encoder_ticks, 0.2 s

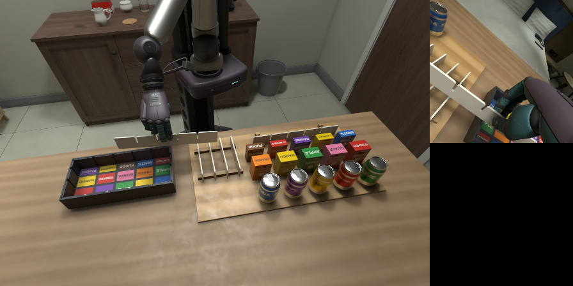R joints 25 13 -30 111 56 33 -76, 410 -319 129, 5 -5 -100, 94 -33 7, 0, tips 15 39 124, 23 54 125, 6 53 125, -10 43 56, -22 42 51. Torso joints 560. Base. Camera 905 -419 623, -59 31 -74, 49 87 -3
2329,2199,1702,3312,2683,2420,1187,0,15,39,124,23,54,125,6,53,125,-10,43,56,-22,42,51,560,0,0,2048

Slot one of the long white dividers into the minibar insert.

2438,2289,1696,3207,2735,2514,1102,0,16,47,122,23,52,124,6,49,123,-10,43,56,-21,42,50,560,0,0,2048
